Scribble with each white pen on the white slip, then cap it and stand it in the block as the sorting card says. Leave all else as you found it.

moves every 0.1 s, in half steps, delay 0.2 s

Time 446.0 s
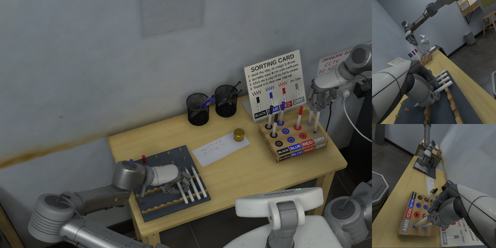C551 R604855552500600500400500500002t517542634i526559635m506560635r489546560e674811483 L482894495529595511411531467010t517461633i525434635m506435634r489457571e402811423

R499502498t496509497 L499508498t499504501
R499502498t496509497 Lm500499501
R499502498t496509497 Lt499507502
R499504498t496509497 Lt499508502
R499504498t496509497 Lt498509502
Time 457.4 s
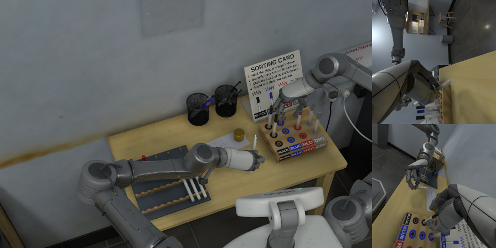C551 R573854541499600499400499494026t515530634i525571636m507572635r489544571e666811492 L545878514541560568411512543004t517458633i525438636m507437634r489460565e425827459

R370508462500494500500 L523540493548522511500
R369516469501492502500 L511542496526514507500
R367522476501492502500 L503538497510506503500
R369526480501492502500 L501524497
R367528480501492502500 L501510497
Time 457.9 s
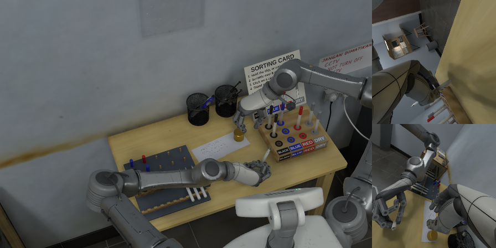C551 R539857531500600499401500488026t515530634i525571636m507572635r489544571e646811508 L551887514552533579422481559004t517458633i525438636m507437634r489460565e428842462

R367528480501492502500 L499502498
R369528480503494501500
R369528480503494501500
R369528480503492501500
R369530480503492501500
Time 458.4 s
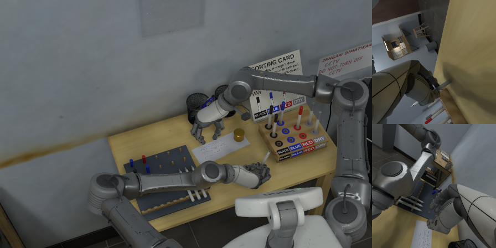C551 R504864526500600499402500481026t515530634i525571636m507572635r489544571e616814521 L551890514552533579422481559004t517458633i525438636m507437634r489460565e429845462

R369528480503492503500
R370526481501494504500
R372530482501494502500
R386538484503494501500
R408544485503494503500
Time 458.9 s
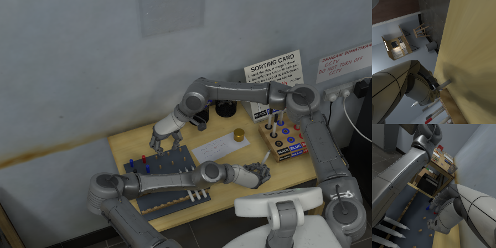C551 R469872521500600499403500474026t515530634i525571636m507572635r489544571e581819522 L551890514552533579422481559004t517458633i525438636m507437634r489460565e429845462

R449546492
R484544498
R501530502
R502514499
hold
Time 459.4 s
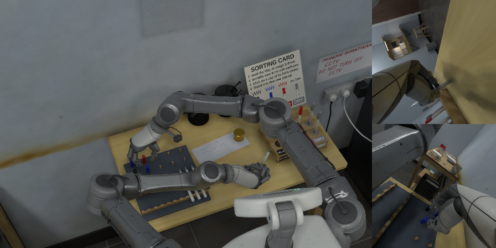C551 R453883519500600499404500471026t515530634i525571636m507572635r489544571e560828516 L551890514552533579422481559004t517458633i525438636m507437634r489460565e429845462

hold
hold
hold
R502498499
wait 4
R504498499
R506498500 L504498499
hold
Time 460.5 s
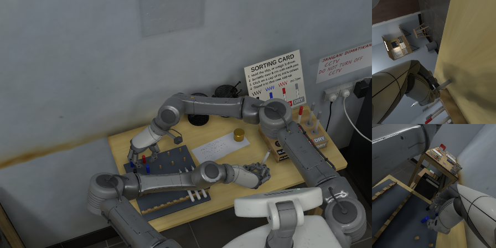C551 R453885519499600500404499471026t515530634i525571636m507572635r489544571e561829516 L551890514552533579422482559004t517458633i525438636m507437634r489460565e428845462

hold
hold
R502512499t500501500i500498500m500499500
R504528500501500497500t501504500i500495500m500496500
R504532500i500494500
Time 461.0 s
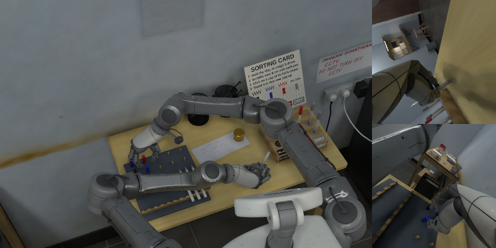C551 R453885519499600500404499471026t515530634i525571636m507572635r489544571e561829517 L551890514552533579422481559004t517458633i525438636m507437634r489460565e429845462

R504524499i500494499m500496500
R504516499t500503500i500494499m500496500
R502510499i500495500m500496500
Rt500503500m500495500
Rt500503500i500496500m500495500
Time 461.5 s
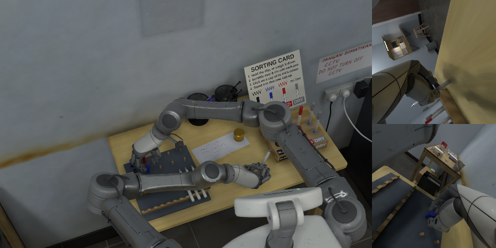C551 R454892520501600500404501471014t516535634i525562635m507566635r489544571e561833516 L551890514552533579422481559004t517458633i525438636m507437634r489460565e429845462

Rt500503500i500495500m500495500
R504494499t500503500i500499500m500495500
R504478499t500499500i500501500m500495500
R506458498t500503499i499496499m500499499
R518442501499502503500t501509497i499493498m500498498r500500498
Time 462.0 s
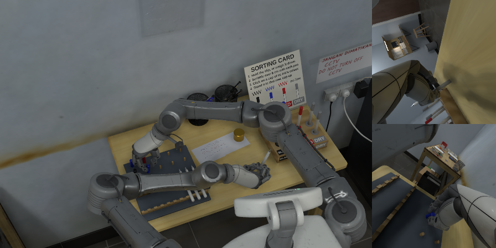C551 R454892520501600500404501471007t516537634i526560636m507560636r489544571e561833516 L551890514552533579422482559004t517458633i525438636m507437634r489460565e429845462

R540438508t501510497r500500497
R577444521496502506500t501511497m500496498r500500497
R608454528494502507500t501511497i498494498m500495498r500500497
R626460533495502509500t501512496m499494497r500500497
R627460533495502509500t501513496i498493497m499493497r500500497
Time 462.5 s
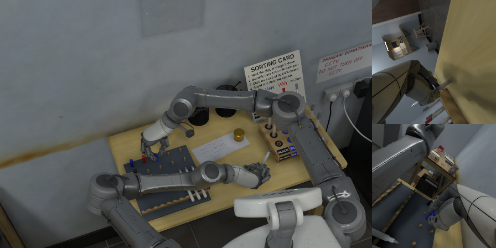C551 R465878522497600499404497472004t517538634i526558636m507560635r489544568e571826520 L551890513552533579422482559004t517458633i525438636m507437634r489460565e429845462

R627460533492504507500t501514496i498492497r500501497
R627458533491504506500t501514496r500501497
R627460533494502507500t501514495r500501497
R627460533494502507500t501513496r500501497
R627460531492502507500t501513496
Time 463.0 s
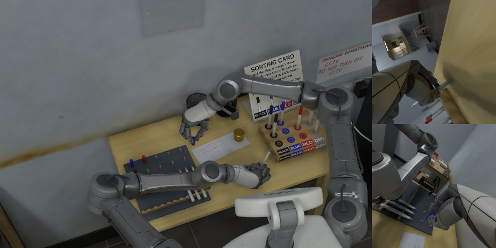C551 R498867531489599495404488476003t517539634i526558636m506559635r489545563e606824523 L551890514552533579422481559004t517458633i525438636m507437634r489460565e429845462

R628460528492502507500t501513496r500501498
R629466515492502507500t501513496r500501499
R631470499491504510500t501513495
R628480470490504513500t500513496
R621492447490504513500t500513496
